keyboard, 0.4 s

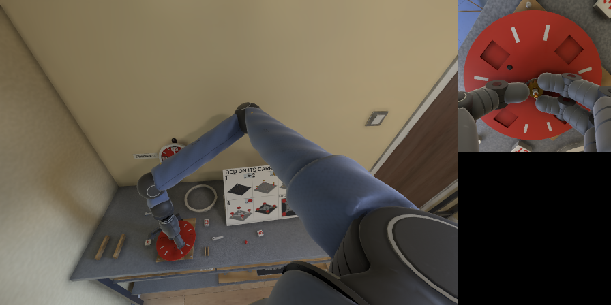R -247 800 346, 0 100 1, -66 0 75, 8, tips 0 -18 159, 15 13 160, -15 12 161. Base. Camera 841, 0 63 77, 100 0 0

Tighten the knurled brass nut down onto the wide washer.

> a3 f1 x8
